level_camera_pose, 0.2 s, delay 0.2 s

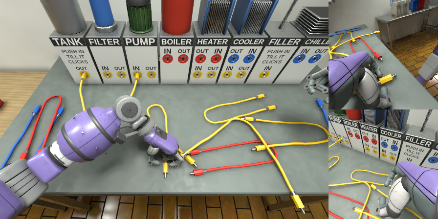R 403 309 277, -42 87 -26, -17 21 96, 16, tips 17 25 106, 17 69 108, 7 44 74, -10 41 66. L 1 499 163, -1 93 -38, -99 3 10, 15, tips 17 -25 106, 17 -68 108, 6 -43 74, -10 -40 66. Base. Head 0 52. Camera 501, 0 79 62, 100 0 0
R601577319458587474483521596016t500500500i500500500m500500500r500500500 L500625291499593462401503510015t500500500i500500500m500500500r500500500 B500500500 E500500

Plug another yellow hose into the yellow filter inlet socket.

Ri499501500 L500622290496592461401500510016t500501501m500498502 E501500
